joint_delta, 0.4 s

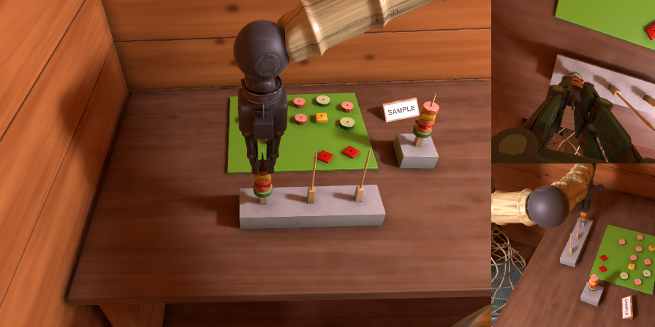R joints 118 29 62 115 107 69 -82, 633 -18 171, 1 0 -100, -36 -93 0, 16. Torso joints 658. Base. Camera 128 193 725, 66 -23 -72, -36 -93 -4

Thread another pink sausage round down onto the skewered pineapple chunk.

R502502501497503503495533 B500500500
